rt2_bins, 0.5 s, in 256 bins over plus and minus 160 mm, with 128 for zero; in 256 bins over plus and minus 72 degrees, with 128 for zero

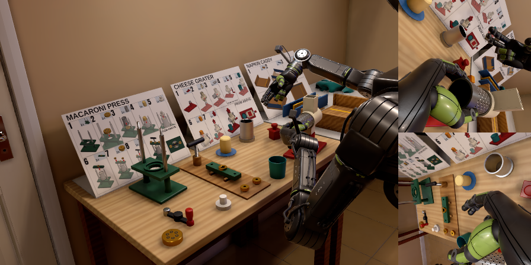R 586 -177 229, -38 91 -15, 65 14 -75, 76, tips 15 1 125, 24 93 126, 6 92 125, -10 40 66, -21 39 60. L 457 -163 134, 15 -99 4, -93 -12 34, 46, tips 16 -17 124, 24 -77 125, 6 -79 125, -10 -43 56, -22 -42 51. Base. Camera -205 918 611, 69 -62 -36, -69 -72 -8

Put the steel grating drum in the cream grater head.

0 128 128 128 128 128 128 53 128 128 128 128 128 128 128 128 128 128 128 128 128 128 128 130 119 128 128 128 128 171 128 128 128 128 128 128 128 128 128 128 128 128 128 128 128 128 128 128
